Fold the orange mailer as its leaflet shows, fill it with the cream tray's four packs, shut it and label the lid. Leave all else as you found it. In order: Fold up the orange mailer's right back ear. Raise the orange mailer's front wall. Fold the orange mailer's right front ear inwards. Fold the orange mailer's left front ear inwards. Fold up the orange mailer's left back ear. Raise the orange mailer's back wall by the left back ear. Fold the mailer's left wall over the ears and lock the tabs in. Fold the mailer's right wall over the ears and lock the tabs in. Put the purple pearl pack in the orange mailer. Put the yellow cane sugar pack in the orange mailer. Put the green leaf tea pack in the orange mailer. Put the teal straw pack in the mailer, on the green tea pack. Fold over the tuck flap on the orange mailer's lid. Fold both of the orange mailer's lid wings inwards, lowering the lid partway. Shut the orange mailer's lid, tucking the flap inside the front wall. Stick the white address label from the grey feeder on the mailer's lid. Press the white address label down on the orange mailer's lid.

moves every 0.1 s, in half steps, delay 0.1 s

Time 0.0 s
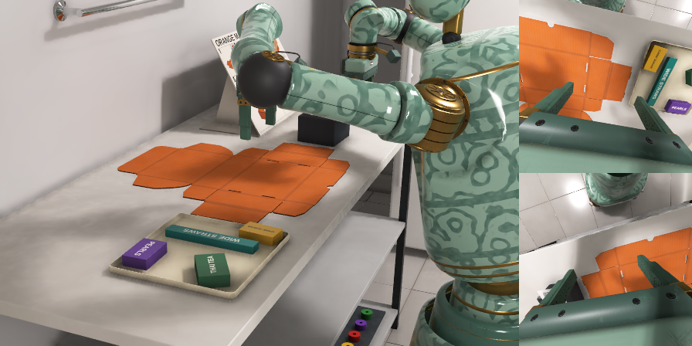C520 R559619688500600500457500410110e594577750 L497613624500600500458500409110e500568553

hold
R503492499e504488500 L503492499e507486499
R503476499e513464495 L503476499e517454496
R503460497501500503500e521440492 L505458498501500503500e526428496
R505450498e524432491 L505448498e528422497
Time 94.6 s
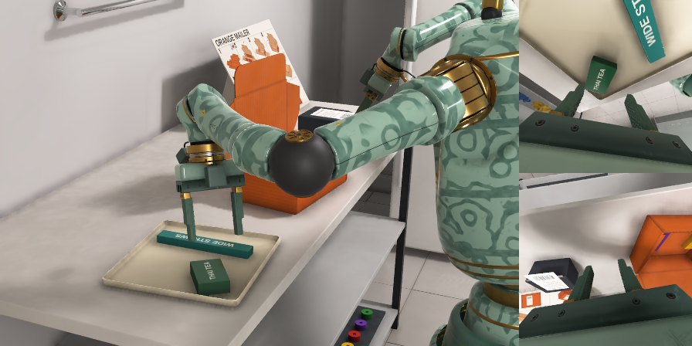C520 R560627697455588514470500405045e645560724 L479637540510594469595500531073e513586498

hold
hold
L501498503500500500500
hold
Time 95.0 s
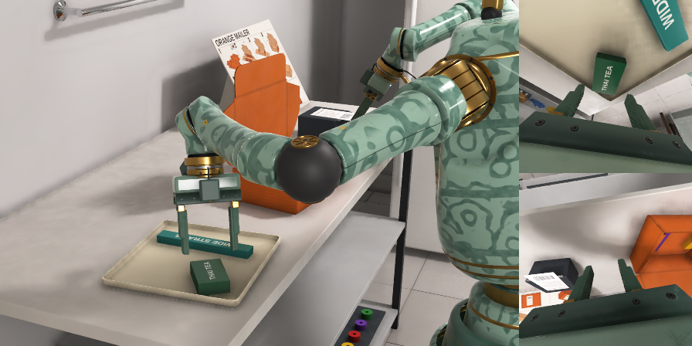C520 R560628697455588514470500405045e645560724 L478640536507594467597500522073e516587496

L500504500
L501524498500496500500
L500544496500494500500
L502546496
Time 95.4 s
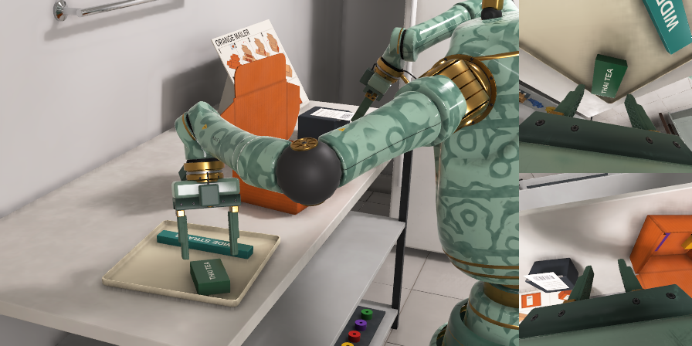C520 R560628697455588514470500405045e645560724 L478644536508594467597500524073e516588496

L502538496500498500500
L503534499
L502530501
L500518500
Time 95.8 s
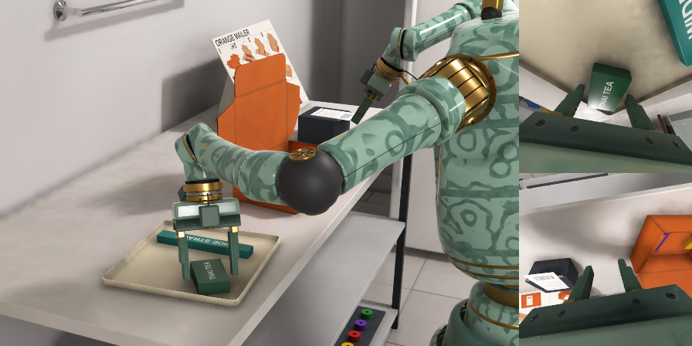C520 R560628697455588514470500405045e645560724 L478652535509594467597500525073e516592497

hold
hold
L500498500500500500495
hold
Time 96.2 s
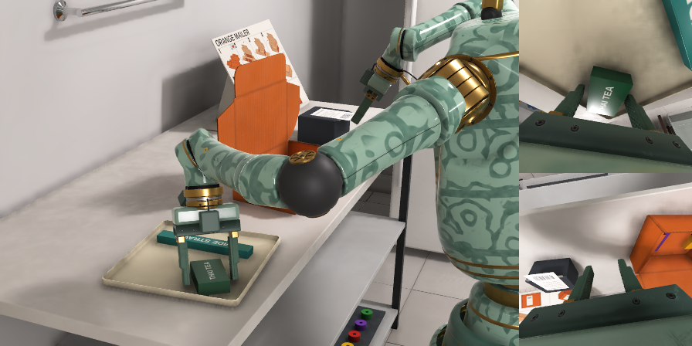C520 R560628697455588514470500405045e645560724 L478654535509594467597500525073e516593497

L500498500500500500495
hold
L502500501502500501495
hold
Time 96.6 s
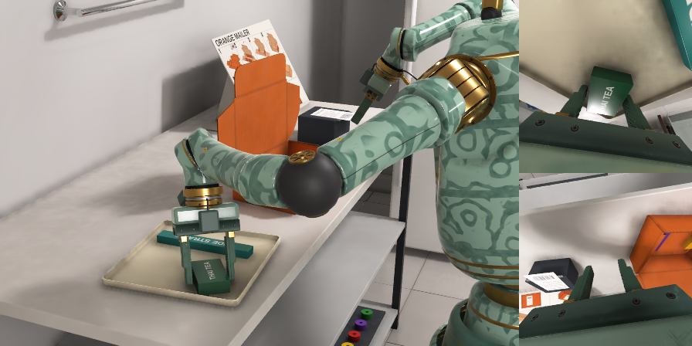C520 R560628697455588514470500405045e645560724 L478654536509594467597500525057e516593497

L501498498500500500495
L501498498
L500498500500500500495
hold
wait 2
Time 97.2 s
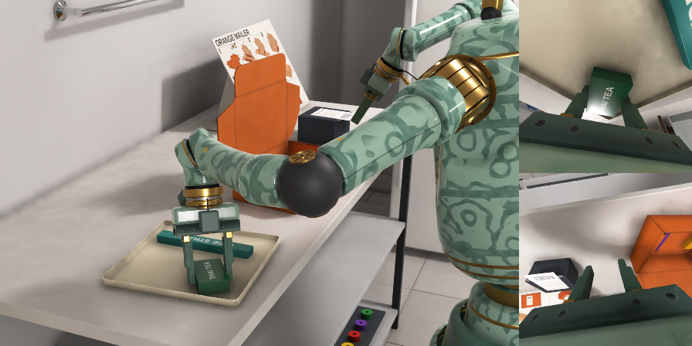C520 R560628697455588514470500405045e645560724 L478654536509594467597500525054e516593497

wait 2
L501462498
L504426502500498500500
L510412517500488500500
L516418538498476499500
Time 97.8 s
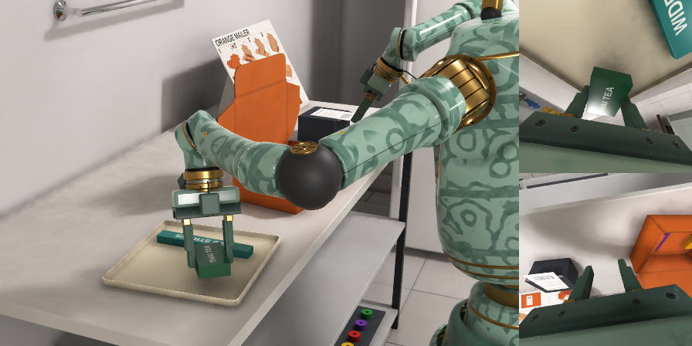C520 R560627697455588514470500405045e645560724 L478644536509594468596500527054e516589496

L528444571498460499500e463472541
L539472597499444497500e457472553
L545484609501436498500e460480557
L546488611500434500500e464488558
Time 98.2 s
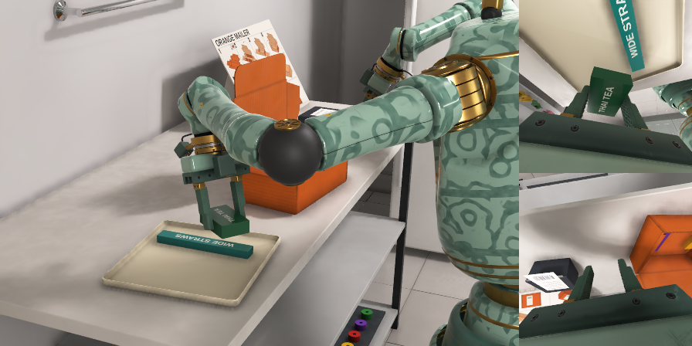C520 R560628697455588514470500405045e645560724 L485634553520594472582500557054e509583503

L546490611500434500500
L545490613501432498500
L544492615503432499500
L544494615503434499500
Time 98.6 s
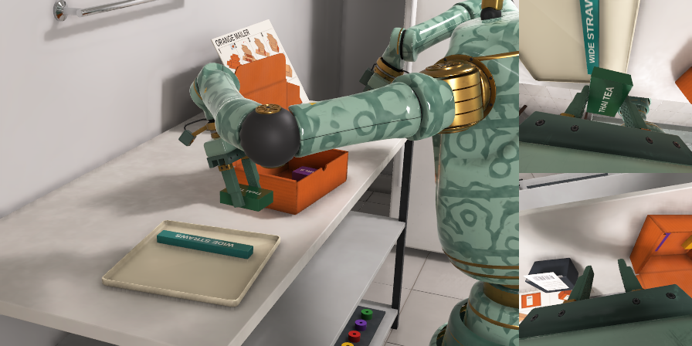C520 R560628697455588514470500405045e645560724 L495631577530594484544501590054e502581516

L542494614503434499500
L541496616503434499500
L541498616503434499500e489516561
L540500615502434501500
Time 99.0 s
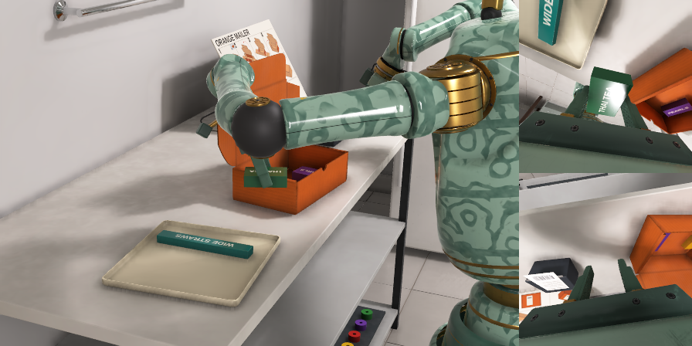C520 R560628697455588514470500405045e645560724 L504631601534594501497500600054e499582529

L540500615502434501500
L540500615503432499500
L538502614503432499500
L538504614503434499500
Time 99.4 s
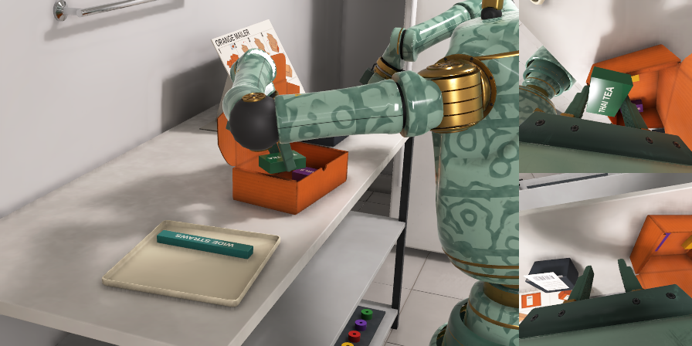C520 R560628697455588514470500405045e645560724 L512631626529594517449501586054e497584543

L538504614503434499500
L535502606502438501500
L523500567502462501500
hold
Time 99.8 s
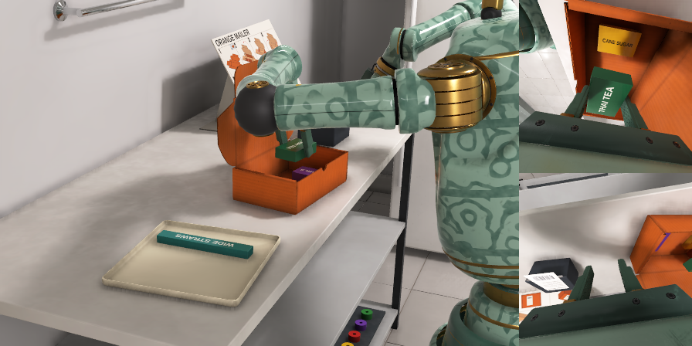C520 R560628697455588514470500405045e645560724 L520632649519594527417500556054e499583560

hold
hold
L501534503500498500500
L501570503
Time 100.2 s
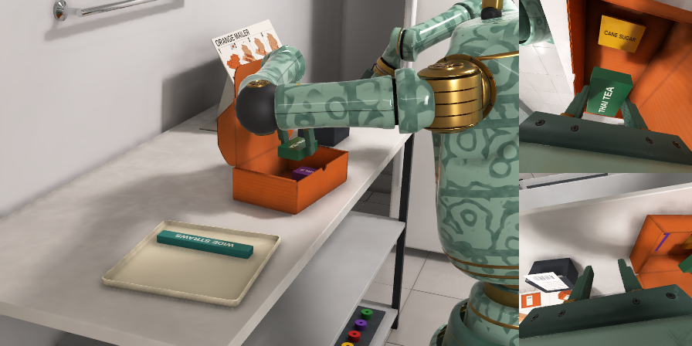C520 R560628697455588514470500405045e645560724 L520632650518594529415500553054e499583562

L500586500
L500580500
L500560500502500501500
L501538498
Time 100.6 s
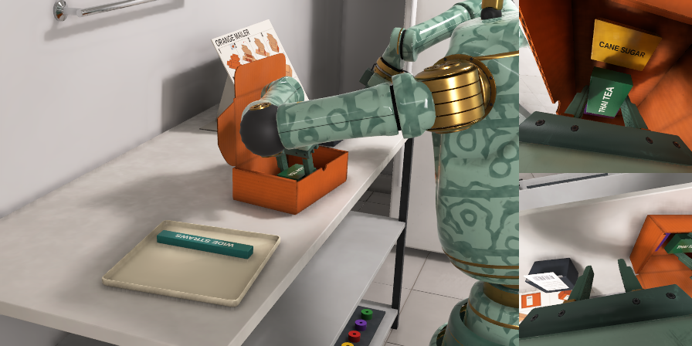C520 R560628697455588514470500405045e645560724 L520650650518594529415500553054e501593563

L501516498
L500504500500500500510
L502498501500500500508
hold
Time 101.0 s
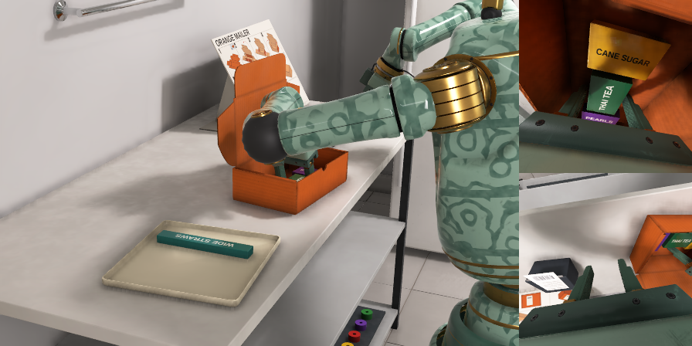C520 R560628697455588514470500405045e645560724 L520654650518594529415500553063e502596562

hold
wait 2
L501460498
L499418497
L498402495499504502500
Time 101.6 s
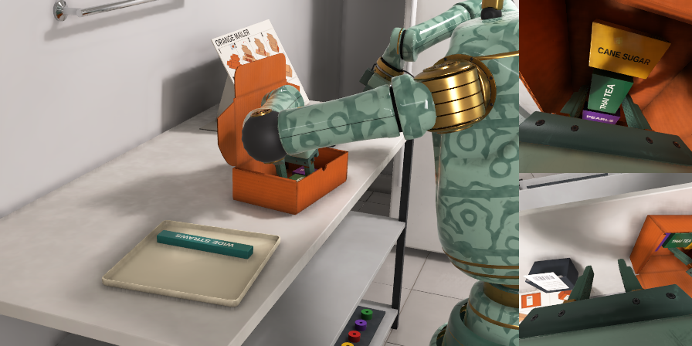C520 R560628697455588514470500405045e645560724 L520651650518594529415500553062e502594562

L494408484497510501495
L475436452495530507500
L457466418491550511495
L446486398490560513500
